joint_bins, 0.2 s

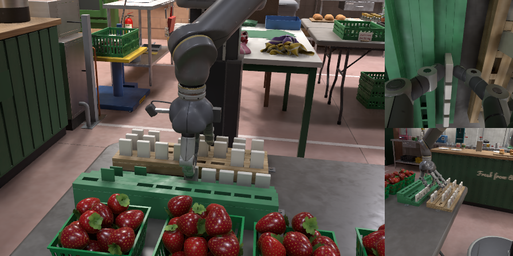R joints -41 88 -56 82 59 70 123, 641 59 73, -7 -1 -100, -100 -3 7, 10, tips 0 -18 176, 30 120 161, 0 15 178, -30 118 163. Torso joints 922. Base. Camera 1423 217 500, -91 -18 -38, -20 98 2

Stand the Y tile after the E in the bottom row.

128 129 128 127 129 127 128 13 128 128 128 128 128 128 128 128 128 128 128 128 128 128 128 128
